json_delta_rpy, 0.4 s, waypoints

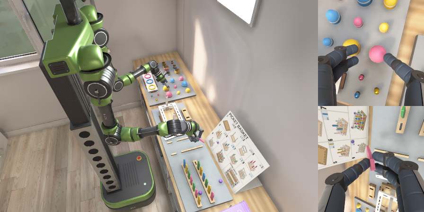R 535 -295 1011, 41 2 -91, -90 -15 -41, 1, tips 0 -9 145, 12 10 146, -12 9 147. L 529 366 905, 45 18 -87, 16 -98 -12, 43, tips 0 31 145, 12 -30 146, -12 -29 146. Base. Camera 178 -983 2070, 13 69 -71, 96 -26 -7

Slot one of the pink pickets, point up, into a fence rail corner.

{"right": {"position": {"x": 17.0, "y": 162.4, "z": -5.3}, "rotation": {"roll": 10.9, "pitch": -23.8, "yaw": -1.5}, "grip": 0.00, "thumb": {"thumb_x": 0.0, "thumb_y": 10.6, "thumb_z": -4.6}, "index": {"index_x": 0.0, "index_y": -7.8, "index_z": -2.8}, "middle": {"middle_x": 0.0, "middle_y": -8.8, "middle_z": -3.6}}, "left": {"position": {"x": 0.7, "y": 0.1, "z": -0.4}, "rotation": {"roll": 0.0, "pitch": 0.1, "yaw": 0.0}, "grip": 0.35, "thumb": {"thumb_x": 0.0, "thumb_y": 0.3, "thumb_z": -0.3}, "index": {"index_x": 0.0, "index_y": -0.4, "index_z": 0.1}, "middle": {"middle_x": 0.0, "middle_y": -0.1, "middle_z": -0.1}}, "base": {"forward": 0.1, "left": 0.1, "turn_left": 0.0}}
